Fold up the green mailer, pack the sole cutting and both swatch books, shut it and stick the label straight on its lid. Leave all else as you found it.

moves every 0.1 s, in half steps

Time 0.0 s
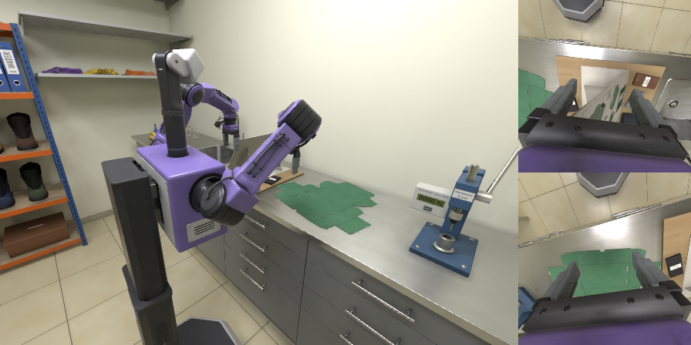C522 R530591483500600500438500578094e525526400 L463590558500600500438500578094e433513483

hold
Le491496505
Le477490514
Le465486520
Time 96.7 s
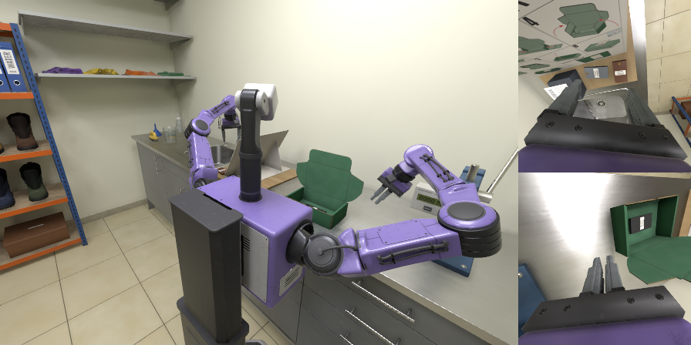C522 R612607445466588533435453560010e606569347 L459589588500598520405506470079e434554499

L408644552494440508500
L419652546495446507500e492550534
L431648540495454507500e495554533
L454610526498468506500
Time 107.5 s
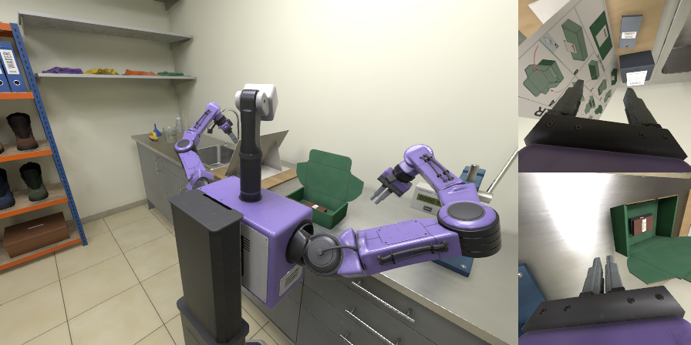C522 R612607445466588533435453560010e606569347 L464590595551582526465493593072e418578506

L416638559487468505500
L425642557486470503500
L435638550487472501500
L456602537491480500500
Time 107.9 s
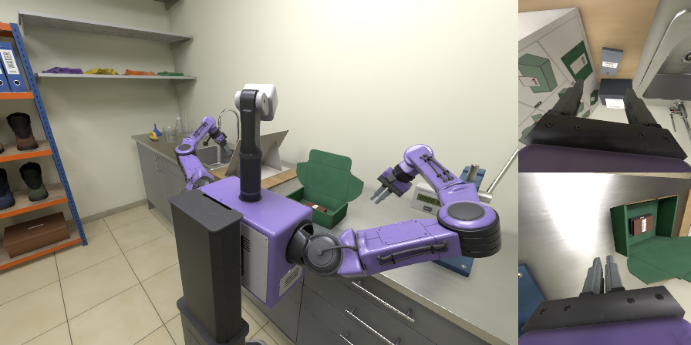C522 R612607445466588533435453560010e606569347 L452612603546585527450499587072e417585507

L474560519
hold
hold
hold
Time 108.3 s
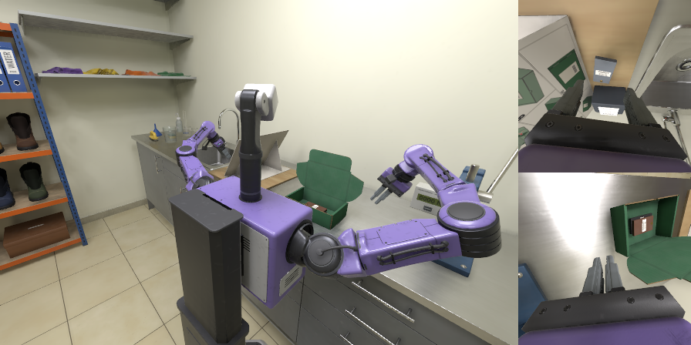C522 R612607445466588533435453560010e606569347 L450617605545585528447500585072e416586508

hold
hold
hold
L526536516
L550574530
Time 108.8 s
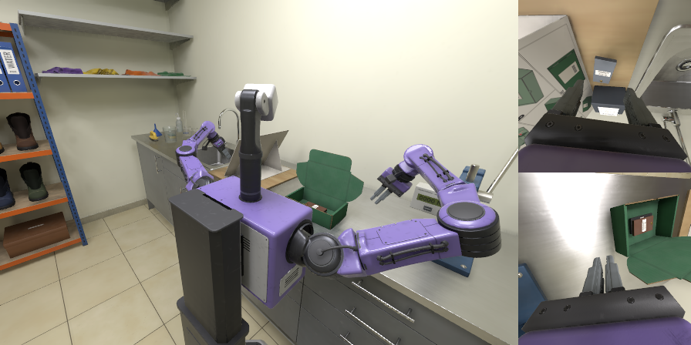C522 R612607445466588533435453560010e606569347 L451617605545585528447500585072e417586508

L569610543
L570620545
L552596536
L534566521
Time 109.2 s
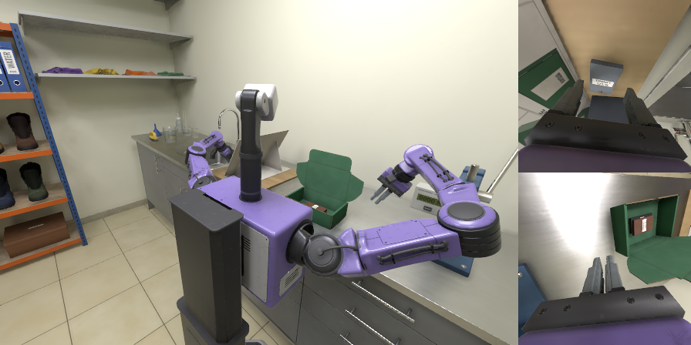C522 R612607445466588533435453560010e606569347 L461634612545585527448500585072e427589513

L520538513
L514524508
L510516507
L506510502501500498477
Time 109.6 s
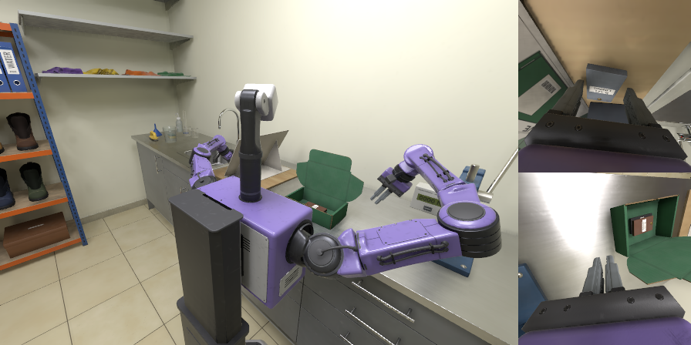C522 R612607445466588533435453560010e606569347 L464640613545585528447500585072e431590515

hold
hold
hold
L494492498
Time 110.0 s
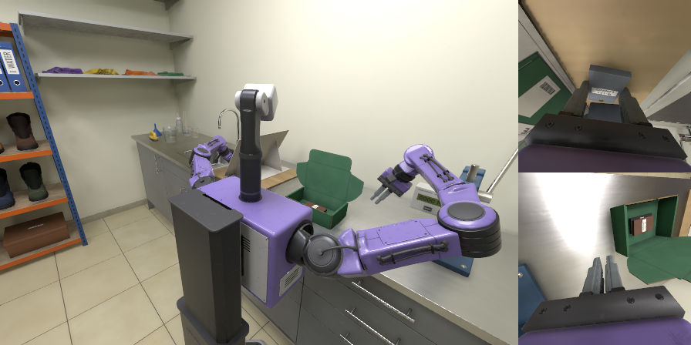C522 R612607445466588533435453560010e606569347 L464640613546584528448500585054e430591515

L473452486
L453412473
L454412471
L468442478
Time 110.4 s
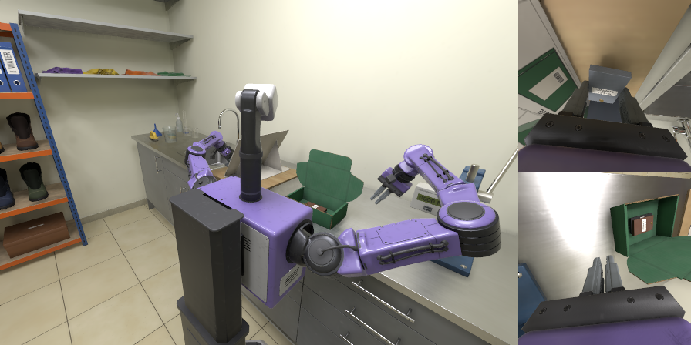C522 R612607445466588532435453560010e606569347 L460632612546584528447500585054e424588512

hold
hold
hold
hold
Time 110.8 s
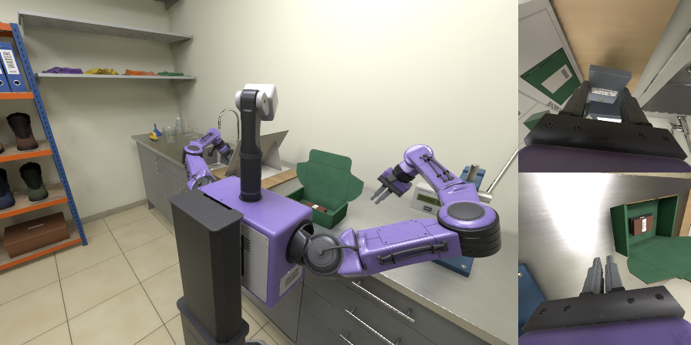C522 R612607445466588532435453560010e606569347 L457628610546585528448500585054e422587511

L494448484503502497500
L494398469507506494500e462492482
L505358454509512489500
L519342447512514488500
